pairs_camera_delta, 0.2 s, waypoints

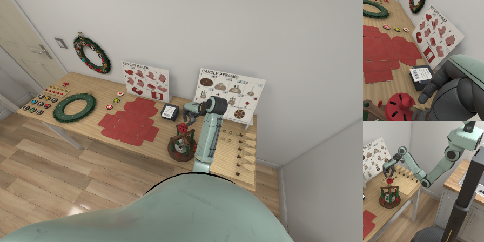R 33 3 803, -15 64 75, -46 -72 52, 5, tips 19 39 148, 21 73 150, 8 52 85, -13 49 76. Base. Camera 936, 0 -60 -80

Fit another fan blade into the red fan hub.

position x=+0 y=-11 z=-16 grip=+1 thumb thumb_x=+0 thumb_y=+0 thumb_z=+0 middle middle_x=-1 middle_y=+0 middle_z=+4 ring ring_x=+0 ring_y=-1 ring_z=+3
